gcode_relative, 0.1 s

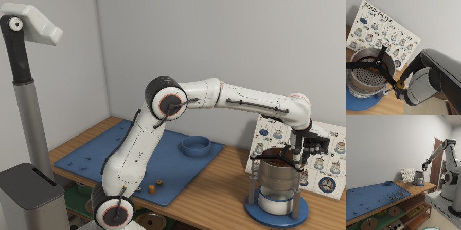R 696 -263 279, 0 0 -100, 100 1 0, 12, tips 21 41 176, 23 87 178, 9 64 99, -14 59 89, -31 58 80. Base. Camera -442 -795 1036, 63 65 -42, 71 -71 -4

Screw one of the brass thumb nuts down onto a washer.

G91 G1 X0.0 Y0.0 Z0.0 A0.0 B0.0 C0.0 S18.0
M100 (thumb) -1.9 -0.9 0.0
M100 (index) 1.0 0.9 0.2
